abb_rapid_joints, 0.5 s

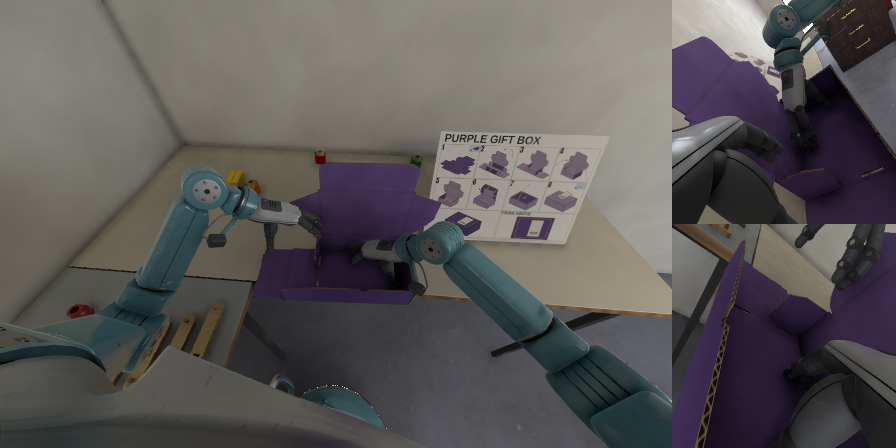R joints 48 18 -59 91 56 -62 -22, 459 18 795, 1 3 -100, 25 97 3, 96, tips 15 -13 123, 21 105 125, 4 110 125. L joints 17 29 1 123 64 -91 -28, 421 211 899, 4 -12 -99, -55 83 -12, 96, tips 15 12 123, 21 -106 124, 4 -106 125. Torso joints 284. Base. Head 17 50. Camera 150 23 1335, 61 19 -77, 30 -96 0
T_ROB_R: MoveAbsJ [48.3,18.2,-58.7,91.1,56.3,-61.8,-22.1], vmax, fine, tool0;
T_ROB_R: g_MoveTo 96.0;
T_ROB_R: Set_thumb [15.3,-13.3,122.7];
T_ROB_R: Set_index [21.1,104.8,124.5];
T_ROB_R: Set_middle [4.0,109.6,125.0];
T_ROB_L: MoveAbsJ [17.2,29.4,0.9,123.3,63.7,-90.7,-27.9], vmax, fine, tool0;
T_ROB_L: g_MoveTo 96.0;
T_ROB_L: Set_thumb [15.0,12.4,122.9];
T_ROB_L: Set_index [20.9,-105.7,123.8];
T_ROB_L: Set_middle [4.1,-106.5,125.4];
Set_torso [284.4];
Set_base [0.0,0.0,0.0];
Set_head [17.2,50.0];

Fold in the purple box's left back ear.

T_ROB_R: MoveAbsJ [48.4,17.9,-59.3,90.1,56.1,-62.6,-22.0], vmax, fine, tool0;
T_ROB_R: g_MoveTo 88.6;
T_ROB_R: Set_thumb [16.0,-6.3,124.6];
T_ROB_R: Set_index [21.1,106.2,124.3];
T_ROB_R: Set_middle [4.7,94.6,126.9];
T_ROB_L: MoveAbsJ [21.7,33.6,6.4,117.7,70.2,-93.4,-32.0], vmax, fine, tool0;
T_ROB_L: Set_thumb [15.1,12.4,123.2];
T_ROB_L: Set_index [20.8,-105.4,123.9];
T_ROB_L: Set_middle [4.0,-106.7,125.4];
Set_torso [283.4];
Set_base [-0.1,0.0,0.0];
